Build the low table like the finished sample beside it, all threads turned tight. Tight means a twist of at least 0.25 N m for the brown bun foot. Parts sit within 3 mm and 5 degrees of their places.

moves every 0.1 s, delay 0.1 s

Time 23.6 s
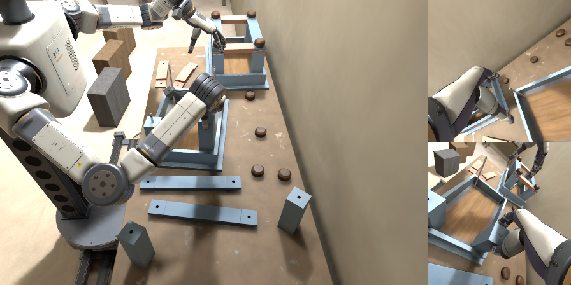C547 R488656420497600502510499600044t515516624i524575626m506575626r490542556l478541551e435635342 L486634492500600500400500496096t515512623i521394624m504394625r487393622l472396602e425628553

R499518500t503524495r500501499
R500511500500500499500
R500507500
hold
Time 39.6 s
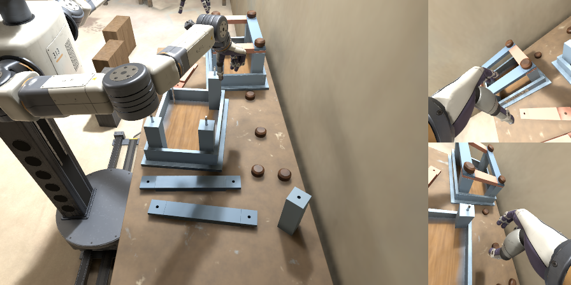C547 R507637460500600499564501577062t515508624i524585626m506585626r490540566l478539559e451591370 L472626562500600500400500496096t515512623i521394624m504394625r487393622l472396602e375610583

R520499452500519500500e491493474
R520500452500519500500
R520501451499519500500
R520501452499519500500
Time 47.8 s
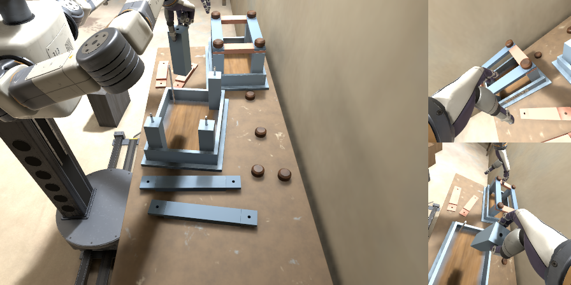C547 R463608477501600500534500594044t514516625i524575626m506575626r490543556l478542551e445572371 L472626562500600500400500496096t515512623i521394624m504394625r487393622l472396602e375610583

R471502542500484501500e505503538
R476504534500487500500
R482506525501490500500
R489506515501494500500
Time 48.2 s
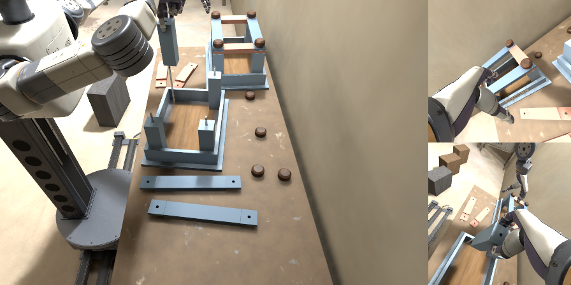C547 R451609493501600499514501599044t514516625i524575626m506575626r490543556l478542551e447573386 L472626562500600500400500496096t515512623i521394624m504394625r487393622l472396602e375610583

R494505507
R498503503500499500500
hold
hold
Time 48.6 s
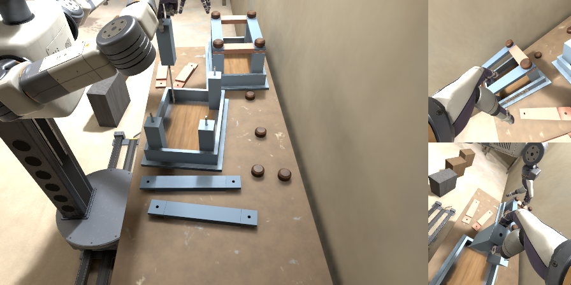C547 R449611496501600500509500600044t514516625i524575626m506575626r490543556l478542551e448575390 L472626562500600500400500496096t515512623i521394624m504394625r487393622l472396602e374610583

hold
hold
R500500499500501501500
R500501499
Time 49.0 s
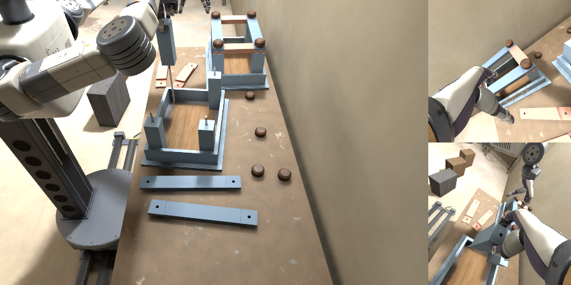C547 R449611496500600500509500600044t514516625i524575626m506575626r490543556l478542551e448575390 L472626562500600500400500496096t515512623i521394624m504394625r487393622l472396602e374610583

R500502500499501501500t502524495m500487497
R500502500
R500502500
R500503500500501500500
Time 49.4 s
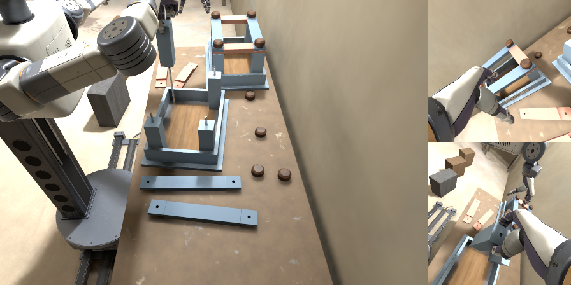C547 R449613496499600499511501599044t514516625i524575626m507576626r490543556l478542551e448575391 L472626562500600500400500496096t515512623i521394624m504394625r487393622l472396602e374610583

R500504500
R500504500
R500504500
R499504499
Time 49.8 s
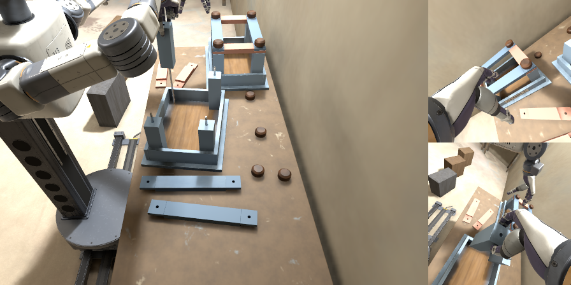C547 R449614496499600499511501599044t514516625i524575626m507576626r490543556l478542551e449576391 L472626562500600500400500496096t515512623i521394624m504394625r487393622l472396602e374610583

hold
R500504500t503524494
hold
R501504500
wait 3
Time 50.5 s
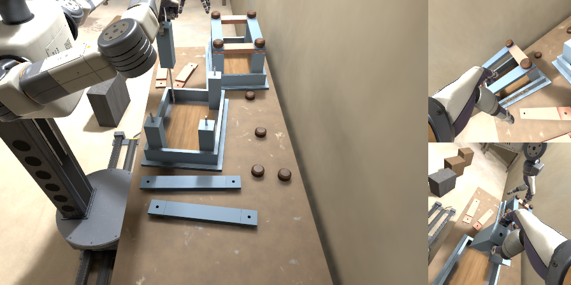C547 R449614496499600499511501599044t515516624i524575626m507576626r490543556l478542551e449576390 L471626562500600500400500496096t515512623i521394624m504394625r487393622l472396602e374610583

R500502500
R500501500
R500499500499500499500
R500498499
hold
R500498500
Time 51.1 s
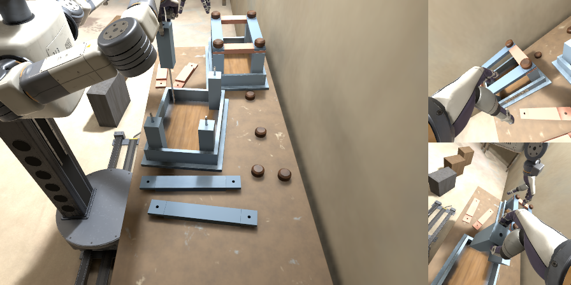C547 R449614496500600499511501599044t515516624i524575626m507576626r490543556l478542551e448576391 L472626562500600500400500496096t515512623i521394624m504394625r487393622l472396602e374610583

hold
hold
hold
hold
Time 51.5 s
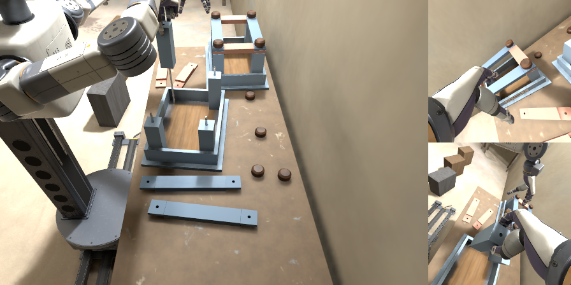C547 R449614496500600498511502599044t515516624i524575626m507576626r490543556l478542551e448576391 L472626562500600500400500496096t515512623i521394624m504394625r487393622l472396602e374610583

R500498500501499500500
hold
R500498499501499499500
R500499499
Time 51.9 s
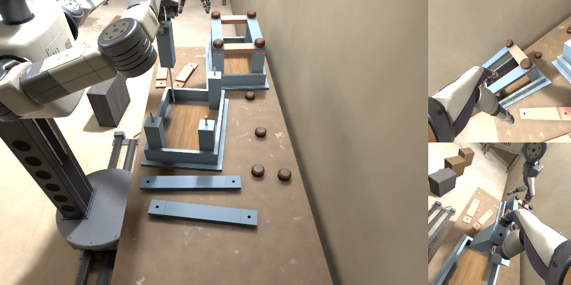C547 R449614496500600499510501599044t515516624i524575626m507576626r490543556l478542551e449576390 L472626562500600500400500496096t515512623i521394624m504394625r487393622l472396602e374610583

R500500500
R500501500
R500502500
R501502501
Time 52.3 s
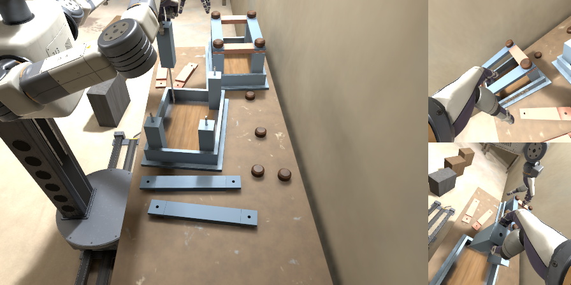C547 R449614496501600500510500599044t515516624i524575626m507576626r490543556l478542551e449576390 L472626562500600500400500496096t515512623i521394624m504394625r487393622l472396602e374610583

R501501502
R499500501
R498500500
R498500499
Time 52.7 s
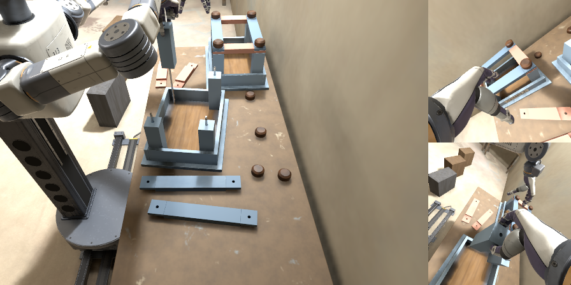C547 R449615496501600500510500600044t515516624i524575626m507576626r490543556l478542551e449577390 L472626562500600500400500496096t515512623i521394624m504394625r487393622l472396602e374610583

hold
R500500498
R500500498
R500500498
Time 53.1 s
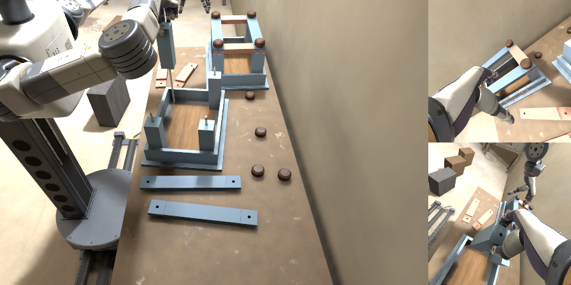C547 R449615496501600500510500599044t515516624i524575626m507576626r490543556l478542551e449577390 L472626562500600500400500496096t515512623i521394624m504394625r487393622l472396602e374610583

R501500499
R502500500
R502500501
hold
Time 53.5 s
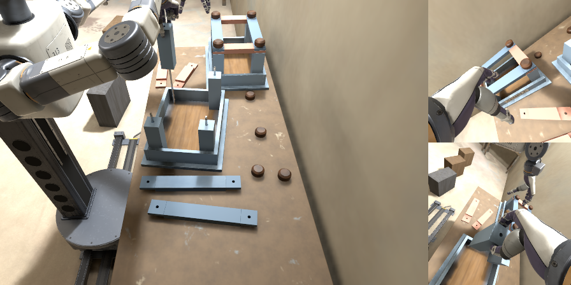C547 R450615495501600500510500599044t515516624i524575626m507576626r490543556l478542551e449577389 L472626562500600500400500496096t515512623i521394624m504394625r487393622l472396602e374610583

R500500502
R499500502
R498500502
R498499500
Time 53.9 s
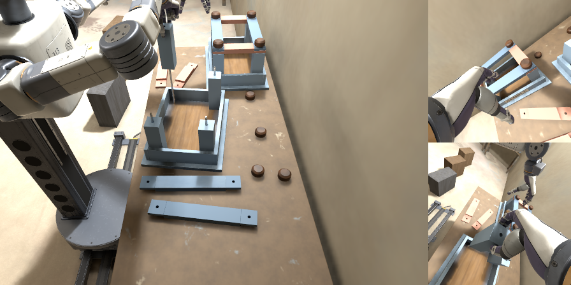C547 R450616496501600500510500599044t515516624i524575626m507575626r490543556l478542551e449577390 L472626562500600500400500496096t515512623i521394624m504394625r487393622l472396602e374610583

R499499498
hold
hold
Rt503524495
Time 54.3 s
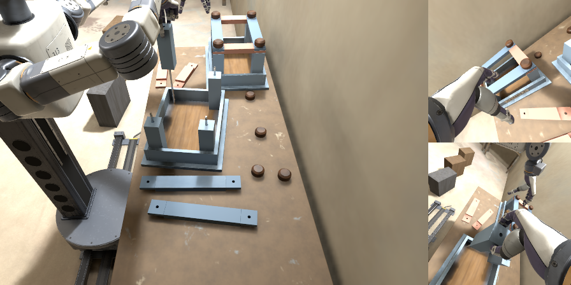C547 R449616496501600500510500599044t515516624i524575626m507575626r490543556l478542551e449577390 L472626562500600500400500496096t515512623i521394624m504394625r487393622l472396602e374610583

hold
R500500500
R500505500e500500499
R500512500500499500500e500501499
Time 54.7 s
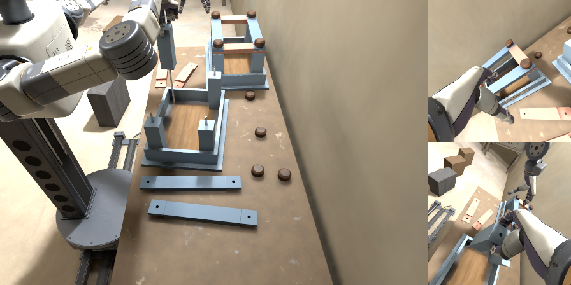C547 R449616496501600500510500599044t516516624i524575626m507575626r490543556l478542551e449577390 L472626562500600500400500496096t515512623i521394624m504394625r487393622l472396602e374610583

R500521500e502507500
R499529500499500499500
R499534500
R499536501499500499500
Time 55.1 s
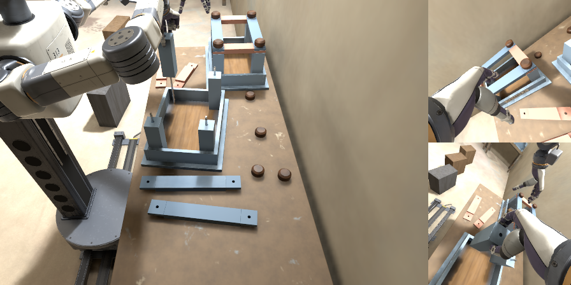C547 R449626496502600499510501600044t516516624i524575626m507575626r490543556l478542551e450580390 L472626562500600500400500496096t515512623i521394624m504394625r487393622l472396602e375610583

R500536500
R500534500
R500531500t500525495m499487496e503513500
R500526499e502510501
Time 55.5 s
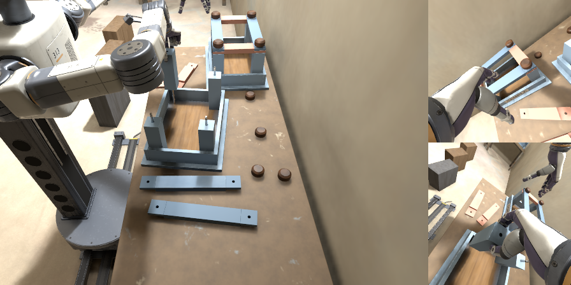C547 R449642496502600498509501600044t516516624i524575626m507575626r490543556l478542551e452587390 L472626562500600500400500496096t515512623i521394624m504394625r487393622l472396602e375610583

R500525499e502511500
R500526500501500500500e502513500
R500527500501500501500e502514500
R500527499
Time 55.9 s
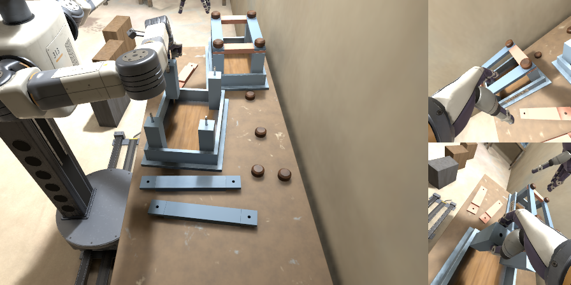C547 R449653496502600499509500600044t515516624i524575626m507575626r490543556l478542551e453592391 L472626562500600500400500496096t515512623i521394624m504394625r487393622l472396602e375610583

R500524499501500501500
R500519500
R500512500
R500506500
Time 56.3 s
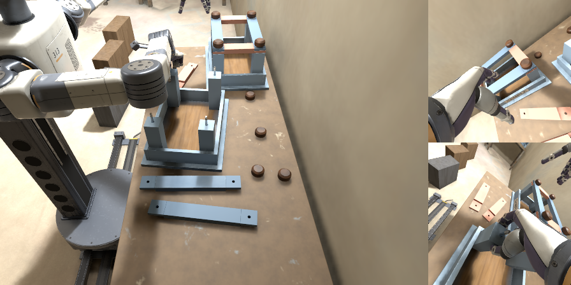C547 R449663496501600500509500600044t515516624i524575626m507575626r490543556l478542551e453599391 L472626562500600500400500496096t515512623i521394624m504394625r487393622l472396602e374610583

R500503500
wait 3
Lr500502500
R500502499 Li501500500m501500500r500520501l501508504
Li502500500r501552487l503537506
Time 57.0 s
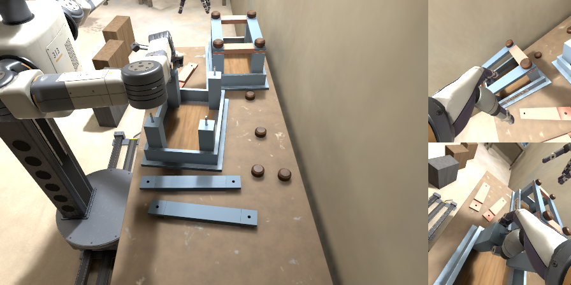C547 R449663496501600501509499600044t515516624i524575626m506575626r490543556l478542551e453600391 L471626562500600500400500496096t515512623i521394624m504394625r487393622l472396602e374610583

Lm502500500r502563458l507561486
Li502500500r502544447l507556457
Lr502516459l505529452
Lr501502485l501505470
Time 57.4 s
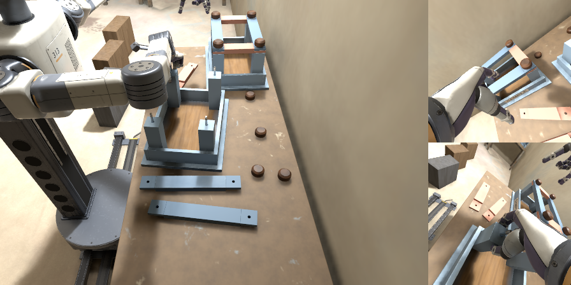C547 R450663496501600501509499600044t514516624i524575626m506575626r490543556l478542551e453600391 L471626562500600500400500496096t515512623i523395624m506394625r489459585l478456591e374610583

Lr500500498l500499492
R500503499t502518497i499491498m499490497 L499500499t500495501i500507501m500506500r500500497l500499497
Rt501506499i500497499m500496499 L496502497500501500500t500488501i500515501m500512500
Rt500499500i500501500m500501500 L491505495500502500500t500488501i500514501m500512500
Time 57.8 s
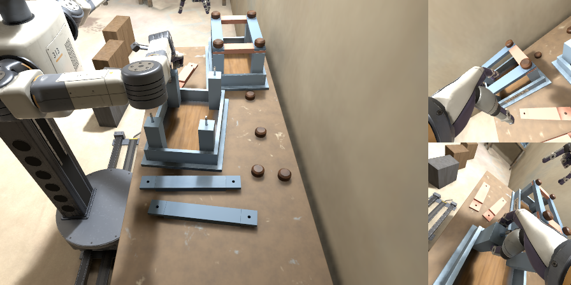C547 R450663496501600501509499600044t514516624i524575626m506575626r490543556l478542551e453600391 L471626562500600500400500496096t515511623i524396625m506395625r490460569l479461561e374610583

R500502499t500497500i500503500m500503500 L487513493500504500500t500487500i500511500m500512500
R500500499t500495500i500505500m500505500 L485523492500506500500t500489500i500504500m500512500
R500494499t500491500i500511500m500511499r500498504l500499504 L485535493500507500500t500494500i500504500m500505500
R500487500t501494500i500508500m500508499r500499503l500499503 L487545493500508500500t500495500i500504500m500505500
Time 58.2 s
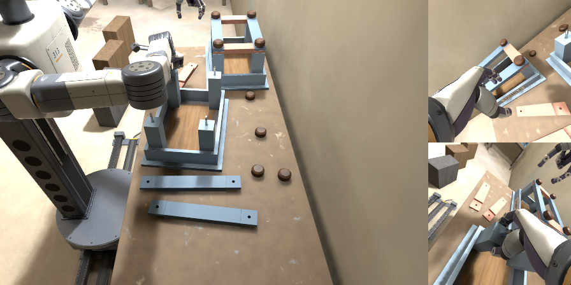C547 R449664496501600500509500600051t514513624i524578625m506579626r490543556l478542551e453600391 L466631559500600500400500502069t515496624i524412626m506411625r490460567l479461559e366604584

R500475500500502500500t501498500i500504500r500498507l501498506e499484497 L489551494499508500500t500492500r500500499
R500464499500503500500m499500500r500499504l500499503e498476497 L491554495499508500500t500498500e493493498
R500456494500504500500m500499500r500500504l500500503e496472492 L491555496500509500500t500492500i500504500m500505500l500500499e498501500
R500451489500506500500r500500502l500500503e495471486 L492556496500509500500t500503500i500500499m500501500l501500500
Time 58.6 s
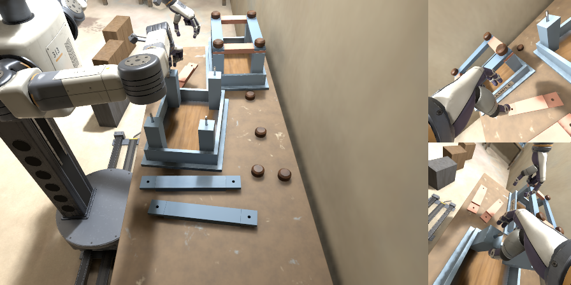C547 R450654496501600500512500599063t515507624i524586625m506586625r490541562l479539556e453594390 L462652556500600500401500514058t515488624i524416626m506415625r490460566l479461559e359596584

R501452480500507500500r500500502l500500502e494472478 L492555496500508499500i500499500
R502458471500506501500r500500502e493476471 L492554495500508499500i500498500m500498500l500500501
R503467462500506501500r500500502l501500501 L493547496500507500500t500502500
R503476456500507500500r500499501 L495539497500505500500
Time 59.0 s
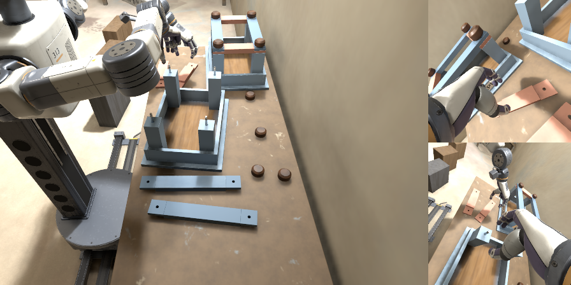C547 R450634488501600501521499598062t515508624i524585625m506586625r490541564l478539558e450582381 L458676555500600500403500526059t515490624i524415625m506416625r490460566l479461559e361600584

R502486451499507500500r500499501 L497527499500503500500
R503492447499507500500e485496450 L498517499
R503498446500506501500e481499448 L500507499
R503500445500506501500e478505447 L500502499
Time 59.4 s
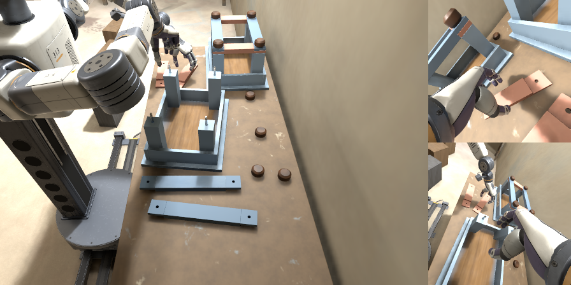C547 R451626467501600500531499595062t515508624i524585625m506586625r490540566l479539559e445579360 L456689554500600500405500531060t515491624i524415625m506416625r490460566l478461560e363604584

R503500444499507501500e476510449
R503500445499507500500e472510451
R503500445499506500500e467509451
R503500445499506501500e465512455
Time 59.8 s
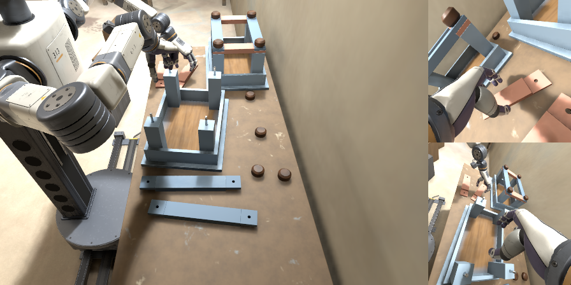C547 R453626443501600501540499592062t515508624i524585625m506586625r490540566l479539559e434582338 L456689554500600500405500531060t515491624i524415625m506416625r490460566l478461560e364605584

R503500444500507501500e461514458
R503501444500507500500e457515460
R504500444499507500500
R503500445499506501500
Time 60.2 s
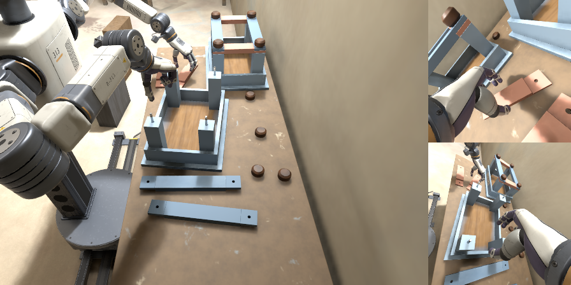C547 R454627419500600501549499587062t515508624i524585625m506586625r490540566l479539559e417588319 L456689554500600500405500531060t515491624i524415625m506416625r490460566l478461560e364604584

R503500445499506500500
R504500446500507500500
R503500451500506500500
R502500459499505500500
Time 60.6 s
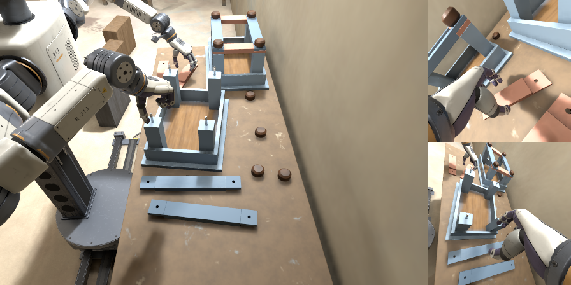C547 R455626395500600501557499582062t515508624i524585625m506586625r490540566l479539559e398595307 L456689554500600500405500531060t515491624i524415625m506416625r490460566l478461560e364605584

R502500471499504501500
R502500481
R501500491
hold
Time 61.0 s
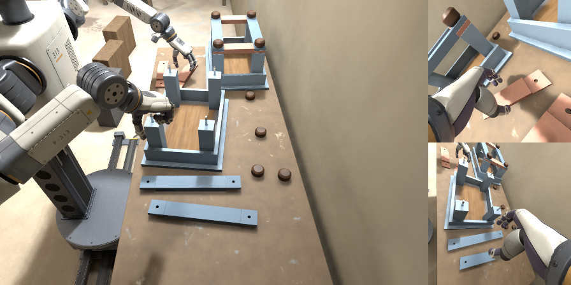C547 R456626382500600500562500579062t515508624i524585625m506586625r490540566l479539559e388599304 L456689554500600500405500531060t515491624i524415625m506416625r490460566l478461560e364604584

hold
hold
L500503500
L500506500
L500511500
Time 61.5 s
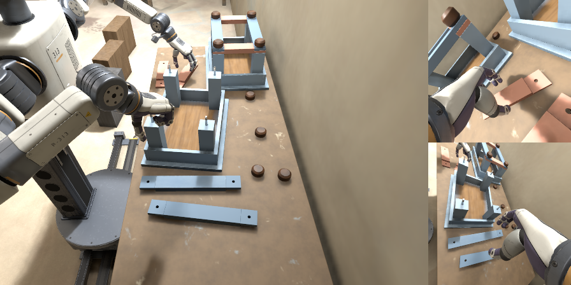C547 R456626381499600500562500579062t515508624i524585625m506586625r490540566l479539559e388599304 L456690554500600500405500531060t515491624i524415625m506416625r490460566l478461560e364605584

L500515500501501500500
L500517501
L500516501
L500512500
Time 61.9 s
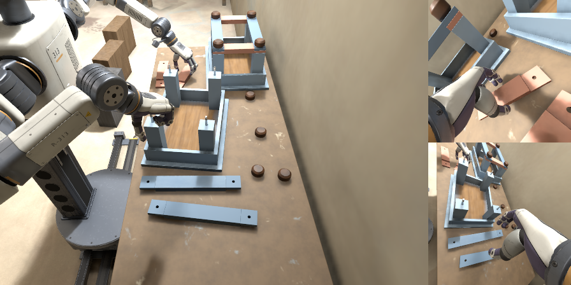C547 R456626381499600500562500579062t515508624i524585625m506586625r490540566l479539559e388599304 L456696554500600500405500532060t515491624i524415625m506416625r490460566l478461560e365608584

L499508500
hold
L500501500
hold
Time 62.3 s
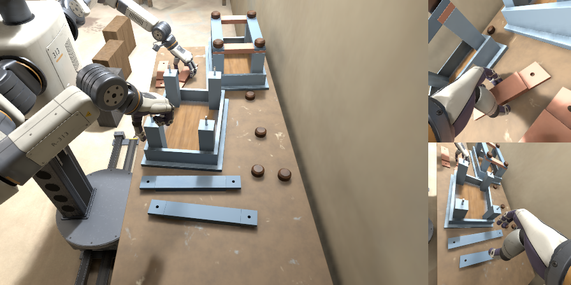C547 R456626381499600500562500579062t515508624i524585625m506586625r490540566l479539559e388599304 L456699554500600500405500532060t515491624i524415625m506416625r490460566l478461560e366610584

hold
L500500500t500488500i500512500m500512500
hold
Lt500488500i500512500m500511500
Lt500497499i500499499m500500499
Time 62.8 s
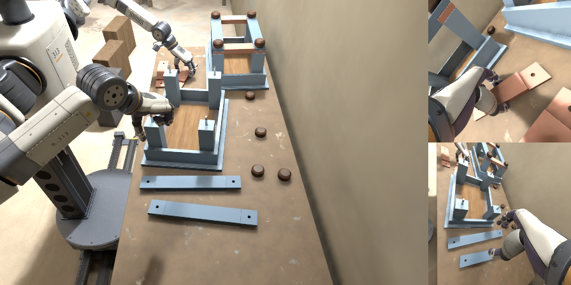C547 R456626381499600500562500579062t515508624i524585625m506586625r490540566l479539559e388599304 L456699554500600500405500532046t515485625i524423626m506424626r490460566l478461560e366610584

Lt501486498i499503499m500503498r500500498l501500498
Lt502476495i499507498m500508497r500500497
L500497500t502476495i499511499m500511497l501500497
L500493500t502474494i499515498m500515496r500500497l501500497
L500484500500502500500r500500497
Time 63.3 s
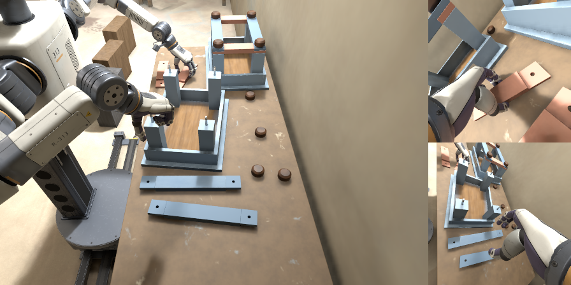C547 R456626381499600500562500579062t515508624i524585625m506586625r490540566l479539559e388599304 L456699554500600500405500532045t515482624i524422625m506422625r490460563l479461558e366610584

R500500500 L500473500500505500500l501500498
L501462500500509500500r500500497l500500498
L501453500500513500500
L500448500500516500500r500499497l500500498
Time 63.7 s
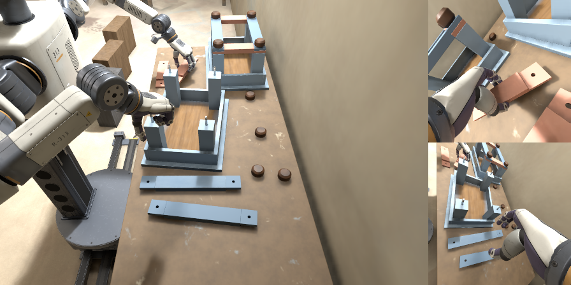C547 R456626381499600500562500579062t515508624i524585625m506586625r490540566l479539559e388599304 L456689554500600501408500539044t515483624i524424625m507424625r490460560l479461555e364605584

L500447500500517500500
L500445500500518500500l500499498
L500445500499518500500
L501447498499518500500r499499499
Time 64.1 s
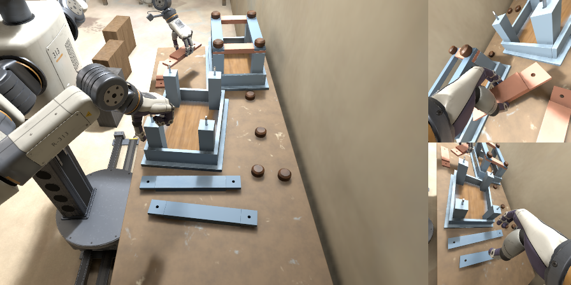C547 R456626381499600500562500579062t515508624i524585625m506586625r490540566l479539559e388599304 L456666554500600501420500560044t515483624i524424625m507424625r491459558l479460553e360599584

L502452494500518501500
L504460486500518501500l500499499
L506471476500518500500r500499499
L509483466500518500500
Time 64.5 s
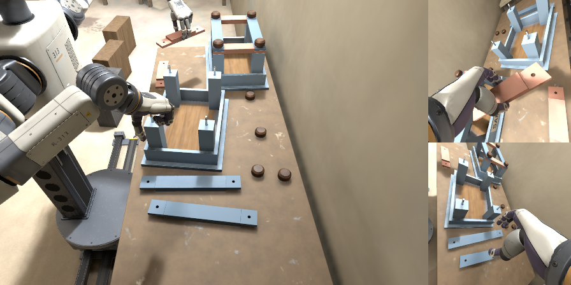C547 R456626381499600500562500579062t515508624i524585625m506586625r490540566l479539559e388599304 L457645551500600500439500580044t515483624i524424625m507424625r490459557l478459552e365603584

L512492456500518501500e545531493
L514497449500518501500e549528489
L514499447500518500500
L513500446500518500500
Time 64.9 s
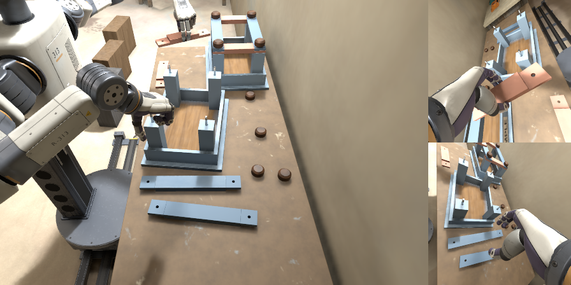C547 R456626381499600500562500579062t515508624i524585625m506586625r490540566l479539559e388599304 L461640534500600500463500593044t515483624i524424625m507424625r490458556l478459551e382616581

L513500447500518500500
L513500448500518500500
L513502450499517500500
L511503455499515500500
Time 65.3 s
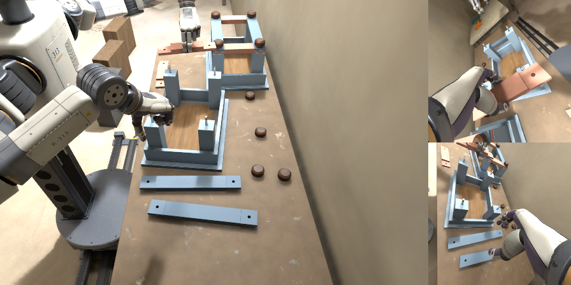C547 R456626381499600500562500579062t515508624i524585625m506586625r490540566l479539559e388599304 L467640511500600501489499599044t515483624i524424625m507424625r490458556l478459551e404624572

L508505464500512500500
L506506476500508500500
L503507487500504500500
L501505495500502499500
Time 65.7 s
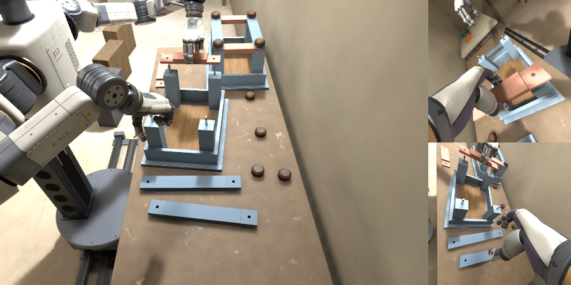C547 R456626381499600500562500579062t515508624i524585625m506586625r490540566l479539559e388599304 L471643495500600500508500600044t515483624i524424625m507424625r490458556l478459551e417628561

L500502499
hold
hold
L500500500500500501500
L501501500
